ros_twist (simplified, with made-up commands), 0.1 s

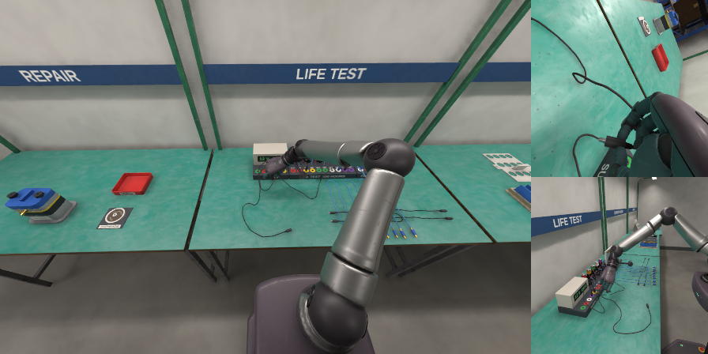R 619 102 126, 32 9 -94, -23 97 2, 1, tips 15 35 106, 19 57 107, 6 45 63, -11 43 56, -22 42 51. Base. Camera 22 151 786, 67 -2 -74, -3 -100 0

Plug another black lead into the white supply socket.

twist: {linear: {x: 0.055, y: -0.005, z: -0.012}, angular: {x: 0.12, y: -0.59, z: -0.43}}
gripper: {position: 0.000}
thumb: {thumb_x: 0.000, thumb_y: 0.000, thumb_z: 0.000}
index: {index_x: 0.000, index_y: 0.000, index_z: 0.000}
middle: {middle_x: 0.000, middle_y: 0.000, middle_z: 0.000}
ring: {ring_x: 0.000, ring_y: 0.000, ring_z: 0.000}
little: {little_x: 0.000, little_y: 0.000, little_z: 0.000}
cmd_vel: {linear: {x: 0.000, y: 0.000}, angular: {z: 0.00}}
